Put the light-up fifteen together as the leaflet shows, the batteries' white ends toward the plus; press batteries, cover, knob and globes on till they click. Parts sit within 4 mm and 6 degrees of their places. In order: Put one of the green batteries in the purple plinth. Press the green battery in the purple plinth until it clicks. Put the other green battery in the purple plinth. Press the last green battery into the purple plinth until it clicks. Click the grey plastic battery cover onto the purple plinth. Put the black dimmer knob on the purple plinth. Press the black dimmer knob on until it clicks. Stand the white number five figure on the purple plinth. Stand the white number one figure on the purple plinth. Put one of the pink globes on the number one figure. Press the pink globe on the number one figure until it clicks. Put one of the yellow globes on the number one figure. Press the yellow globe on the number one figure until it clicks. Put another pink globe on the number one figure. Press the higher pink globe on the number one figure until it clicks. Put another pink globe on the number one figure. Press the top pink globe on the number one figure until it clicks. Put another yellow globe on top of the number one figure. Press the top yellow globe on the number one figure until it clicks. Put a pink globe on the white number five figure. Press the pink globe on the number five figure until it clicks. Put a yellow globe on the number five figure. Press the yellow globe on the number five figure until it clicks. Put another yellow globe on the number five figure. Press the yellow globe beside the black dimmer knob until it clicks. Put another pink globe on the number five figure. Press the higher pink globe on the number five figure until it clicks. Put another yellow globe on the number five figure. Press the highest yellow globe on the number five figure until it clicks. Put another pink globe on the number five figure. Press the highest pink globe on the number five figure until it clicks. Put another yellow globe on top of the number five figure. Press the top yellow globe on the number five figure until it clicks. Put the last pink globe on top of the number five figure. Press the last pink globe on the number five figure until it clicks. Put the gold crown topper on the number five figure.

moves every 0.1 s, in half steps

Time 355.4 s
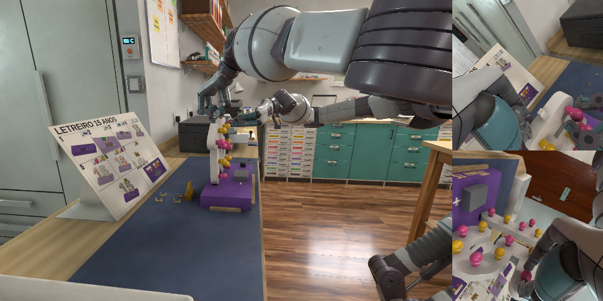C515 R506528458402520503497501400008t522539653i524579655m509556579e629537567 L490525442499600499584500446000t530445600i526440654m508445593e553488320

hold
Rt500497500i500502500m500500501
Rt499498500m500499506
R504500499t499498500m500498509
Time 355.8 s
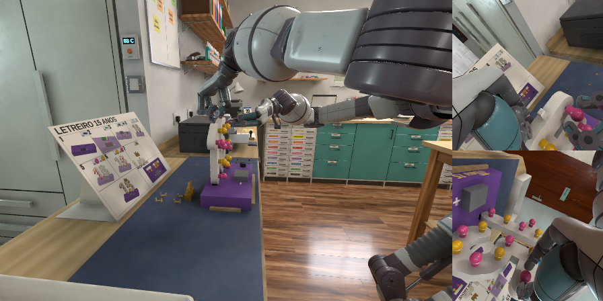C515 R506528458402520503497501400012t522536653i524581655m509555580e629537567 L490525442499600499584500446000t530445600i526440654m508445593e553488320

R514500498m500498509
R525500494m500498505
R532500481500502500500i499501500m500500504
R526500470
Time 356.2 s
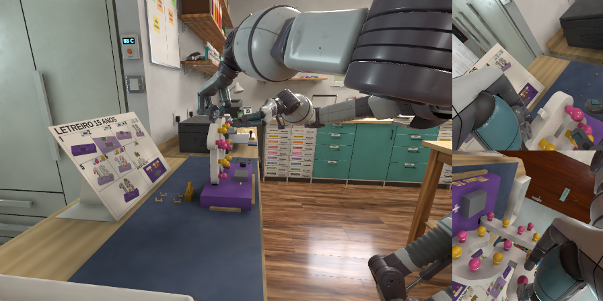C515 R510528456402520504496501400012t521535653i523581655m509553589e630539568 L490525442499600499584500446000t530445600i526440654m508445593e553488320

R507502467500504500500m500501502
R488504473m500501502
R480502485
R480498499
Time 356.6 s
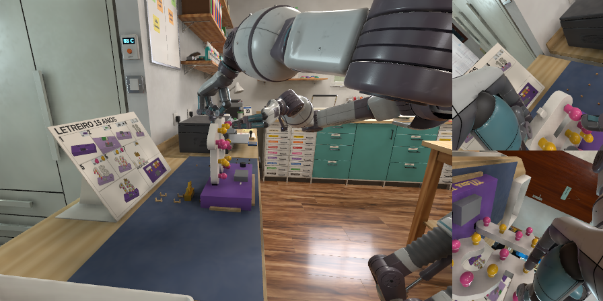C515 R509528451402520506495501400014t521534653i523582655m509554592e625543564 L490525442499600499584500446000t530445600i526439654m508445593e553487320

R480498505
R478500505 Li500503499
R480502503 Li500504499
R480504503t499499501
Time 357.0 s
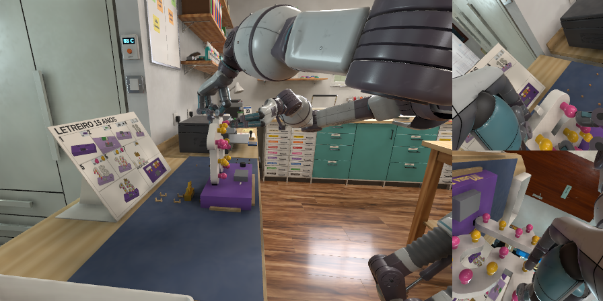C515 R507528451402520506494501400013t522535653i523582655m509554592e624543563 L490525442499600499584501446000t530445600i524432656m508445593e553487320

R480504503 Li501507498
R486504502t499498501 Li501509497
R502504500 Li502511497
R516506498 Li502512496
